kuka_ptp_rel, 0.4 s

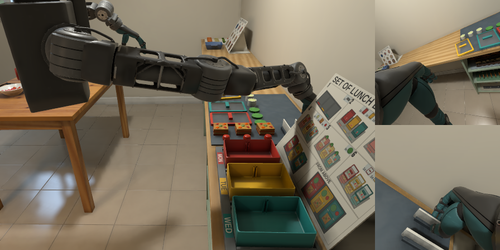R joints 74 23 -73 32 45 -56 50, 787 -367 47, 1 0 -100, 85 -52 1, 14, tips 15 32 124, 24 61 125, 6 62 125, -10 40 66. L joints 63 112 -55 141 82 -58 39, 380 382 237, 0 0 -100, -100 0 0, 96, tips 15 12 123, 21 -106 124, 4 -106 125, -13 -107 122. Torso joints 319. Base. Camera -38 -912 495, 43 78 -44, 87 -49 -3

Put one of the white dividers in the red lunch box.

R: PTP_REL {A1 0.02, A2 -0.06, A3 0.00, A4 -0.10, A5 0.01, A6 0.03, A7 -0.03}
R: GRIP(1.8)
R: SET_thumb({thumb_x 0.1, thumb_y 6.9, thumb_z 0.2})
R: SET_index({index_x -0.1, index_y -6.9, index_z 0.2})
R: SET_middle({middle_x 0.0, middle_y -6.8, middle_z 0.6})
